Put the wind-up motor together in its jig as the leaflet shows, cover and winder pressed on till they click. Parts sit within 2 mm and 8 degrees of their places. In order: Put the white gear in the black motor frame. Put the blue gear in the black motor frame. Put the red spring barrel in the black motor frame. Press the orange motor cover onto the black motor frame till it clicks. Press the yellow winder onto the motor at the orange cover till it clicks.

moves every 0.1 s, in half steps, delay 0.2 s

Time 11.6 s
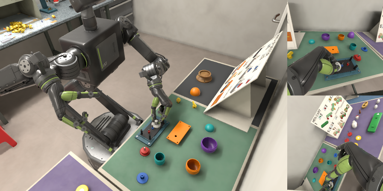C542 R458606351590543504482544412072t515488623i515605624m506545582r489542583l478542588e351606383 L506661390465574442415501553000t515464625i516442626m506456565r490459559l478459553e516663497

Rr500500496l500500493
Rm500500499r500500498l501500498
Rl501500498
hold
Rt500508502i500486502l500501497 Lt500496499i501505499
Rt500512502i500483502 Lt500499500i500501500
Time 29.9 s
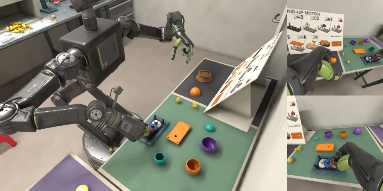C542 R497657377549573549569502427001t516534624i517556625m506544565r490542559l478541553e381617360 L539632462465574442415501552041t515492624i515414625m506456575r490460566l478461560e528646562

R498462500r500500504l500498503 L496512452506502497500
R496440496m500498505l500499502 L494518425508502495500
R493424489r500500503l500500502 L492524405511502493500
R480424472m500499504r500500502l501500502 L491526397511502493500
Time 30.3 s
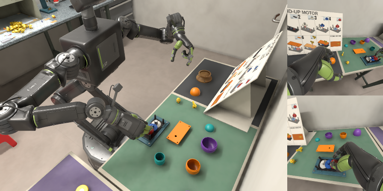C542 R497653377549573549569502427005t515532624i516561625m506544567r490541560l478540555e381617360 L538634457465575444415500553044t515493624i515413625m506456575r490460566l478461560e531647556

R466432455m500500502r500500502 L491524395511502493500
R459448442t500499500m500500502r500500502l501500502 L491524395511502491500
R459464440m500501502l500500502 L491526395511502491500
R468476453r500499501e475498512 L493526395511502491500
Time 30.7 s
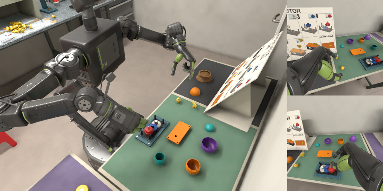C542 R493637371549573548569502427004t515533624i516561626m506542572r490542564l479539557e377614362 L537640435468581451416500555044t515493624i515413625m506456575r490460566l478461560e535647534

R478486470e485502507 L493526397511502491500
R489492487m500501501r500499501e494502501 L493526397511502493500
Rm500500501 L493524397511502493500
L492524399509502493500
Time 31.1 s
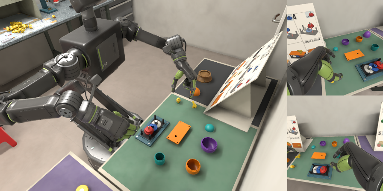C542 R486632360549573549569503428005t515532624i516561626m506543573r490541565l478539559e371613365 L535646411472587460418500557044t515493624i515413625m506456575r490460566l478461560e534643511

L492522407509502493500e471458417
L494516427507502493500e479450438
L498510452504502494500e485458461
L500504478
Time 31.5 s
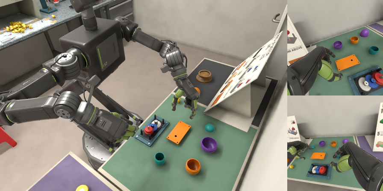C542 R485632359549573549569503427005t515532624i516561626m506543574r490540566l478539559e371613365 L533652389475592468419499559044t515493624i515413625m506456575r490460566l478461560e528636491

hold
hold
hold
hold
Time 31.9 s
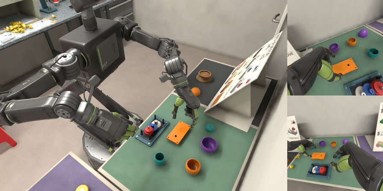C542 R485632360549573549569502427005t515532624i516561626m506543574r490540566l478539559e371613365 L533654382477593471420499560044t515493624i515413625m506456575r490460566l478461560e526630485

hold
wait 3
L492510497e498496496
L485524489e498490498
R498498502 L483536485498500500500e499488494
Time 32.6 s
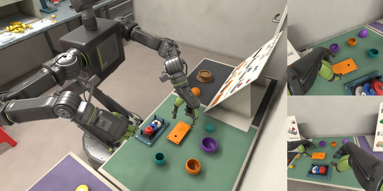C542 R485632360549573549569502427005t515532624i516561626m506543574r490540566l478539559e371613365 L533654382477593470420500560044t515493624i515413625m506456575r490460566l478461560e526630486

L485544487e498492496
L491538493e498494496
R500496504 L494526498e498500500
L498512502
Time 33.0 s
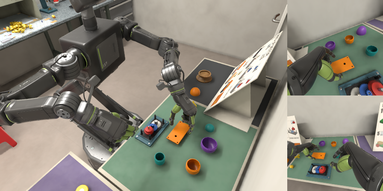C542 R485632359549573549569503427005t515532624i516561626m506543574r490540566l478539559e371613365 L530663379477593470420500560044t515493624i515413625m506456575r490460566l478461560e526628485

hold
hold
hold
hold
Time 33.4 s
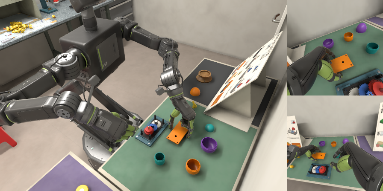C542 R485632360549573549569502427005t515532624i516561626m506543574r490540566l478539559e371613365 L529666378477593470420500560044t515493624i515413625m506456575r490460566l478461560e526629485

hold
hold
L500496504
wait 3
L498498502t500493500i500506500
L498500500e500486498
Lt500494500i500506500e500486498
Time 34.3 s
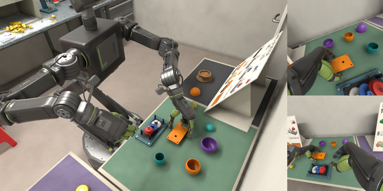C542 R485632360549573549569502427005t515532624i516561626m506543574r490540566l478539559e371613365 L530666378477593470420500560042t515492624i515414625m506456575r490460566l478461560e526629485

Lt500496500i500505500
Lt500497500i500505500
Lt500501500i500501500
Lt500495500i500505500m500500499r500500499l501499499
Lt501489499i501511499m500500497r500500497l501500497
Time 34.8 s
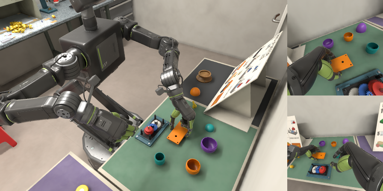C542 R485632360549573549569503427005t515532624i516561626m506543574r490540566l478539559e371613365 L529666378477593470420500560034t515487624i515420625m506456574r490460566l478461560e526627485

Lt501485498i501514498
Lm500500497r500500497l501500497
L500494504t500485498i501515498m500500497r500500497l501499497
L498474504m500500497e502480498
L496452502m500500497r499500497l500500498e504452498
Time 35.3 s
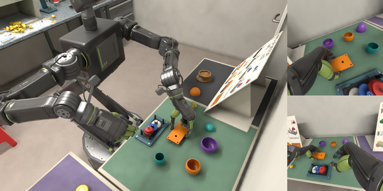C542 R485632360549573549569503427005t515532624i516561626m506543574r490540566l478539559e371613365 L529666378477593470420500560031t515485624i515422625m506456570r491460562l479461556e526627485

L486430503t501485498m500500497r499500497l500500498e504428498
L469418507e500432496
L441436513m500500497r500499498l500499498e498450500
L414464517500502500500e496456500
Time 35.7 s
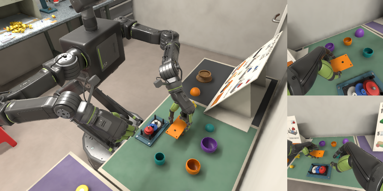C542 R485632360549573549569502427005t515532624i516561626m506543574r490540566l478539559e371613365 L527655379478593470420500560031t515485624i515422625m507456567r490460559l479460553e527618485

L406490518m500500497e491470489
L412502515m500499498r500499499l500499499e489484487
L441520511e491502487
L473526508
